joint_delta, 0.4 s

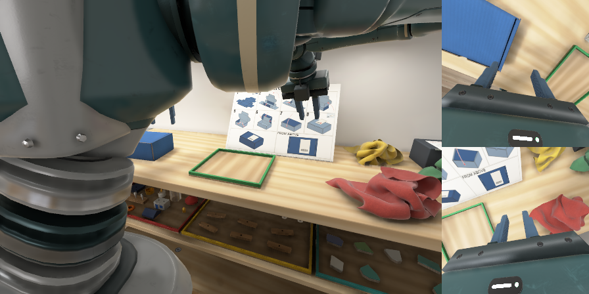R joints 97 70 -101 123 61 -85 73, 455 -345 199, 40 -28 -87, -34 -93 14, 30. L joints 101 32 -111 86 96 -72 57, 535 162 152, 9 1 -100, 7 -100 0, 70. Torso joints 435. Base. Camera -189 -232 321, 92 21 -34, 22 -98 -3

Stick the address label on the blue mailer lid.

R437723506498422697536500 L500500500499500500500500 B500500500
